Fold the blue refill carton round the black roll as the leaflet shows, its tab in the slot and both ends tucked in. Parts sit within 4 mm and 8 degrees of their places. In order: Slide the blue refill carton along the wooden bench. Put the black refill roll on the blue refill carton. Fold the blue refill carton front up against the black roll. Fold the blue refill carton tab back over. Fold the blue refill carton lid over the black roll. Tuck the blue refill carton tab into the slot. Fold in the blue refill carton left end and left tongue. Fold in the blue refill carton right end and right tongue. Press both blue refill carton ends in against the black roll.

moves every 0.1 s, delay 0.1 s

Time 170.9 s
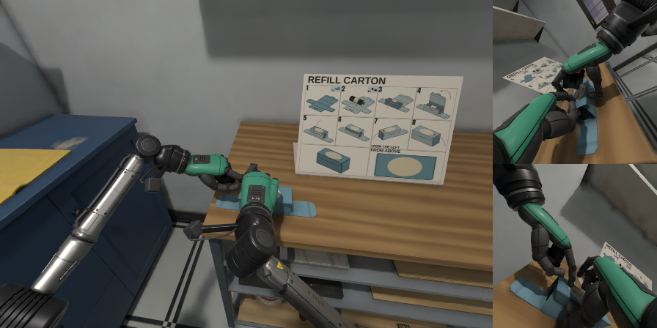C538 R501592341507577564509436576033t516514610i515580611m506544574r490540566l479539560e563602247 L486598345536593505408536486000t533422595i529392622m506459564r490462559l478463555e416587270

R500502501
R499503501
R500504501 Li500506502
Rt500500501
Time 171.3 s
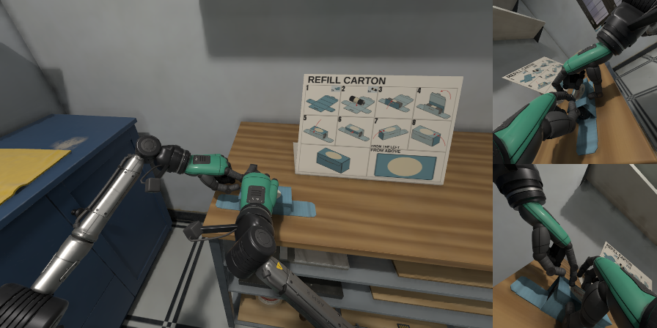C538 R501593341507577564509436576033t516514610i515580611m506544574r490540566l479539560e563602246 L486598344536593505408536486000t533422595i529391621m506459564r490462559l478463555e416587270

hold
hold
R500498501t499499500
R500497501 Li500506503
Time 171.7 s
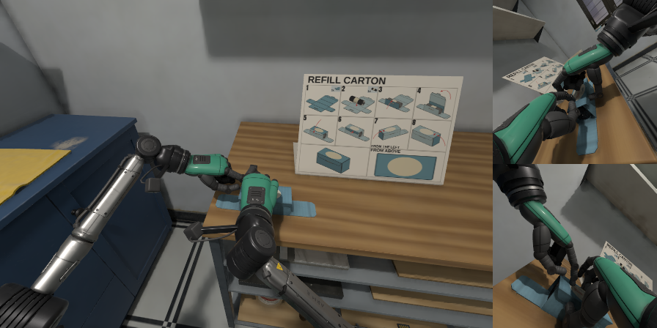C538 R501593341507577564509436576033t516513611i515580611m506544574r490540566l479539560e563602246 L486598344536593505408536486000t533422595i529391621m506459564r490462559l478463555e416587270

R500497500 L501503500
R500498500 Li500506502
Li500505502
hold
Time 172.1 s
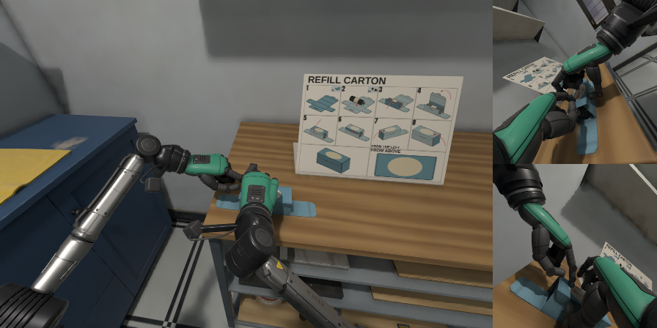C538 R501592341507577564509436576034t515512611i515580611m506544574r490540566l479539560e562602247 L486598344536593505408536486000t533422595i529391622m506459564r490462559l478463555e416587270

hold
hold
Li501504501
R500500500 Li501503501
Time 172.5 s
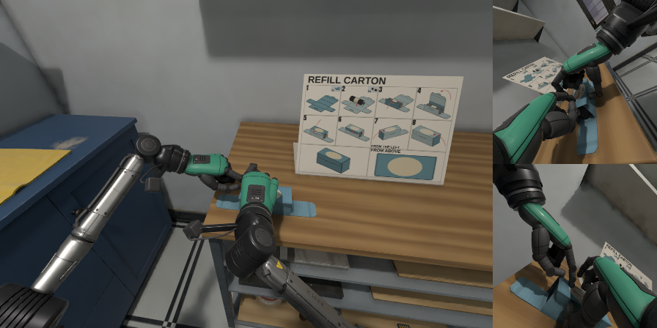C538 R501592341507577564509436576034t515512611i515580611m506544574r490540566l479539560e562602247 L486598344536593505408536486000t533422595i529391622m506459564r490462559l478463555e416587270

hold
Li500504501
R501500500 Li500504501
hold
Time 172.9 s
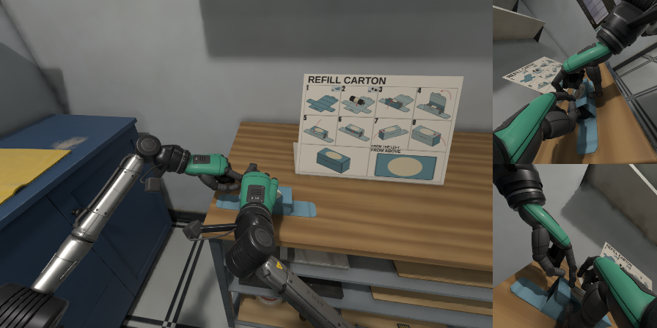C538 R501592341507577564509436576034t515512611i515580611m506544574r490540566l479539560e562602247 L486598344535593505408536486000t533422595i529390621m506459564r490462559l478463555e416587270

hold
R500500500
hold
hold
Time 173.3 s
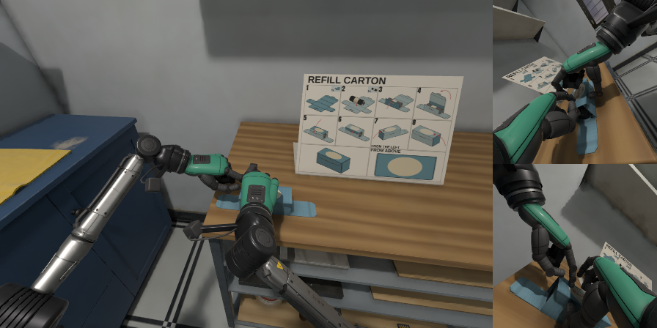C538 R501592341507577564509436576034t515512611i515580611m506544574r490540566l479539560e562602246 L486598344535593505408536486000t533422595i529390621m506459564r490462559l478463555e416587270

hold
R501500500 L500502501
R501500499 L500501501i500503501
R501500499 L500500502
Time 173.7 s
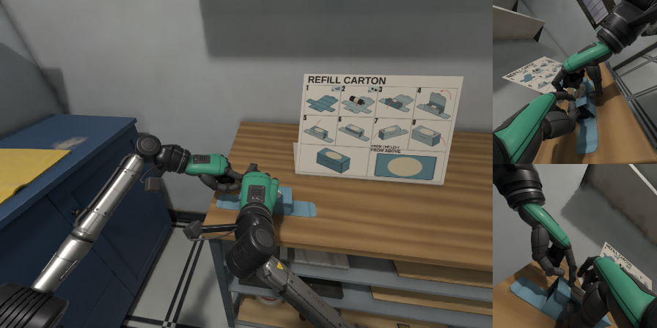C538 R501592341507577564509436576034t515512611i515580611m506544574r490540566l479539560e563602246 L486598345535594504407535486000t533422595i529390621m506459564r490462559l478463555e416587270

L500500502
hold
R500500500 L500500501i498503502
hold
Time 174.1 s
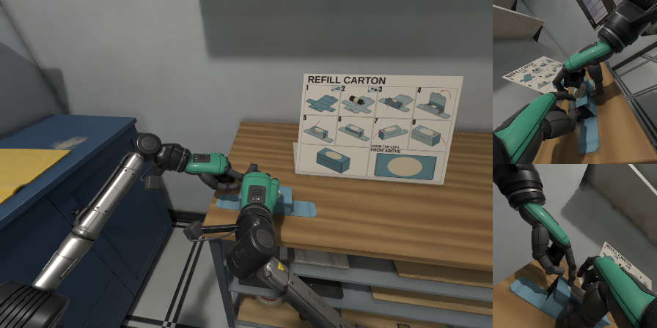C538 R501592340507577564509436576034t515512611i515580611m506544574r490540566l479539560e563602246 L486598345535594504407535487000t533422595i530390621m506459564r490462559l478463555e416586270

hold
Li498502501
hold
hold
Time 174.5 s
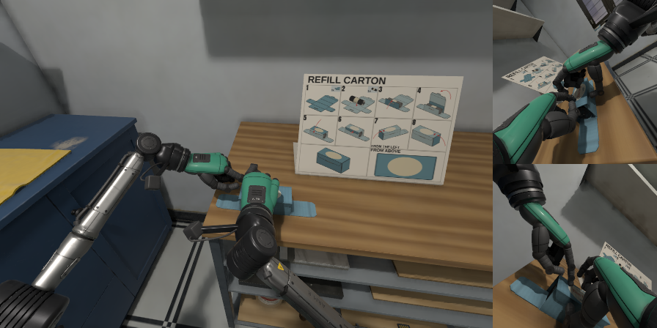C538 R501592340507577564509436576034t515512611i515580611m506544574r490540566l479539560e563602246 L486598345535594504407535487000t533422595i529390622m506459564r490462559l478463555e416586270

Li498501500
hold
hold
Li499503500
